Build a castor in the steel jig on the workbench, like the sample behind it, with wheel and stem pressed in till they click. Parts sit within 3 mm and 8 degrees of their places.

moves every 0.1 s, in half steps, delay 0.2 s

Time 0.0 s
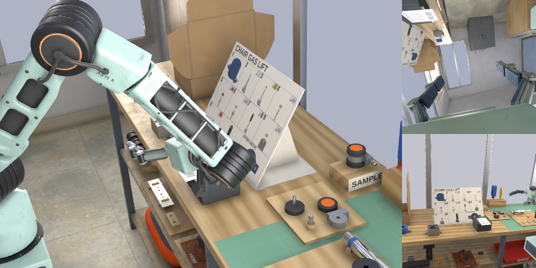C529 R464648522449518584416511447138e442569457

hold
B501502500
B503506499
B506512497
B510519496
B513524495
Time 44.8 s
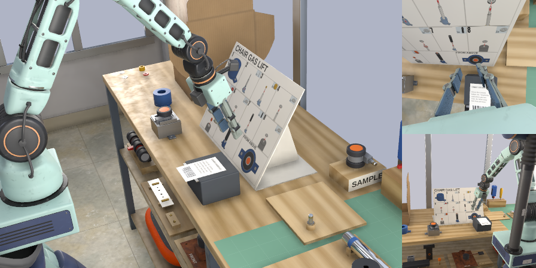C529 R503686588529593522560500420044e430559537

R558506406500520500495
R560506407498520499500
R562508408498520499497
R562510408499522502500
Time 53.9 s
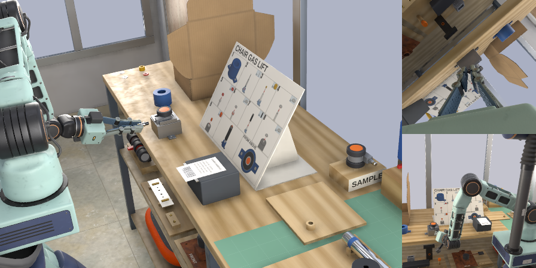C529 R430711651582532547468458585009e367602599

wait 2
R508498502
R515498506
R520500508
R523500508
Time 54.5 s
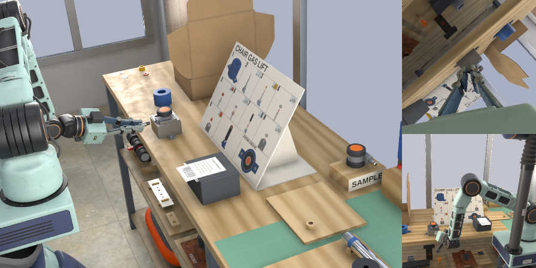C529 R431711651582532547468458585009e367602599

R521498507
R517498507
R516500508
R519500508
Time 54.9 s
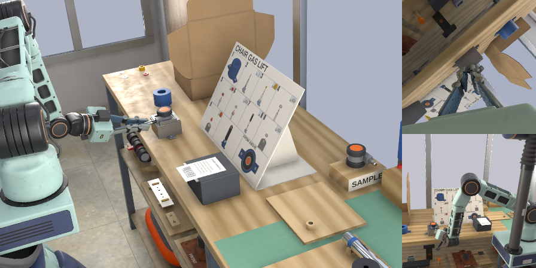C529 R436711653582532547468458585009e370602599

R520500506
R521500507
R525500509
R527500510
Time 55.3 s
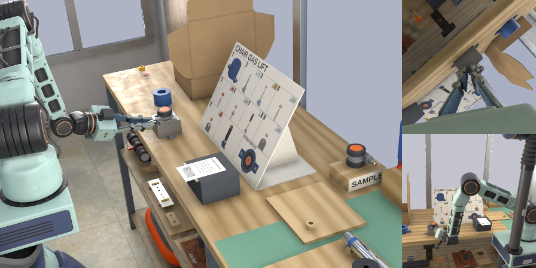C529 R438711654582532547468458585009e372602600

R530500511
R535500512
hold
R531498510
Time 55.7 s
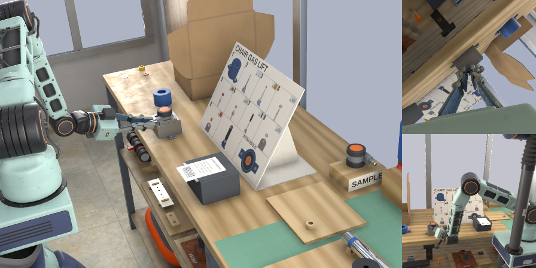C529 R439711654582533547468458585010e373602600

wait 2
R520498506
R511498501
R503498499
R497498496
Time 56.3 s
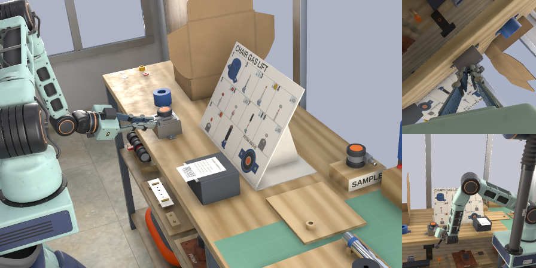C529 R440711655582533547468458585009e373602600

R496500495
hold
hold
hold
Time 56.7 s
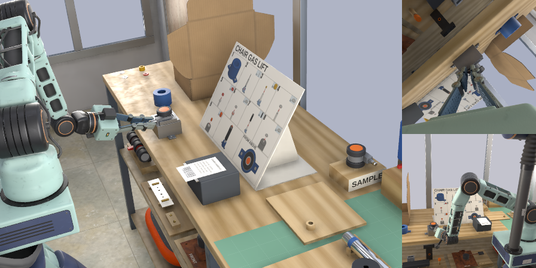C529 R439711654582532547468458585009e372602600

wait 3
R500498500
R502498501
hold
R502500501500500500518
hold
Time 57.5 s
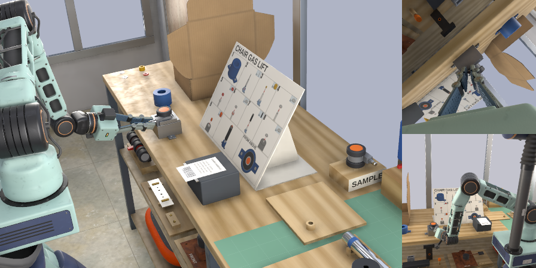C529 R439711654582533547468458585009e372602600

hold
hold
R498500499
R486500493
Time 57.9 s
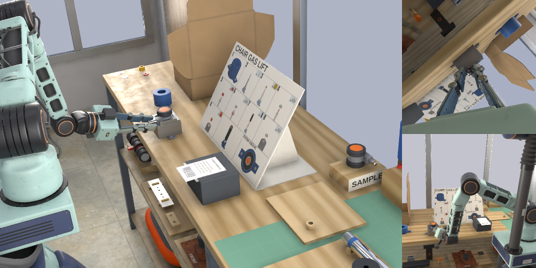C529 R440711654582533547468458585023e372602600

R469498486500500500512
R449490480
R436480475500500500523
R442460476
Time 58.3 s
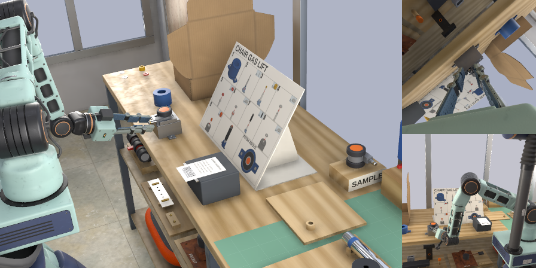C529 R436710653582533547468458585029e371601599

R455446483500500500506
R472450490
R483464493
R490478497
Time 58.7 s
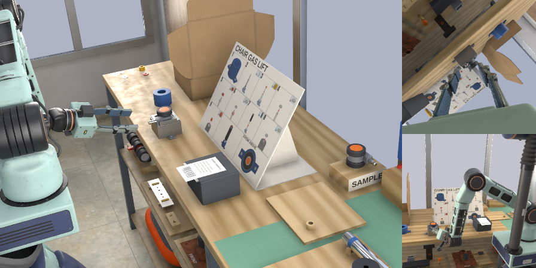C529 R425704648582533547468458585054e365593594

R495486497
R496492498
R498494499501500498503
hold
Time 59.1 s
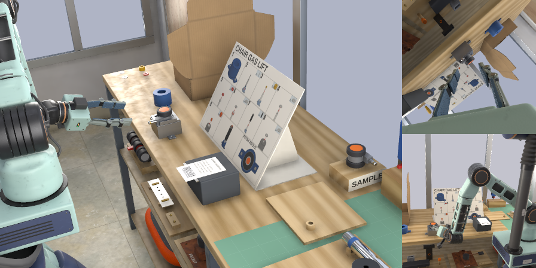C529 R421696647582533547468458585057e365588590

hold
hold
hold
hold
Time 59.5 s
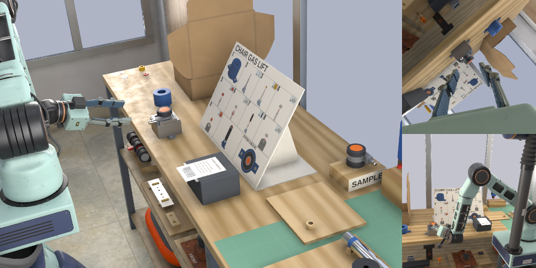C529 R421696647582532547468458585060e365588590

hold
hold
hold
hold
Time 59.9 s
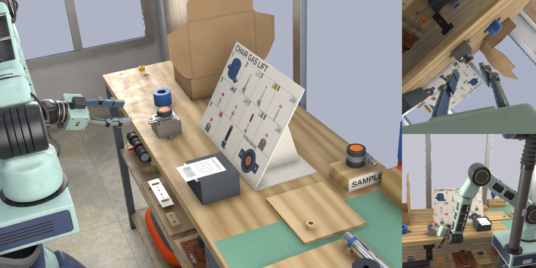C529 R421696647582532547468458585060e365588590

hold
hold
hold
hold
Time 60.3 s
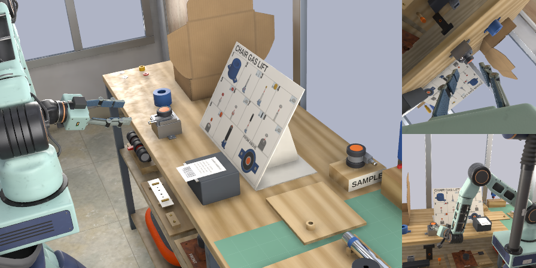C529 R421696647582532547468458585060e365588590

done
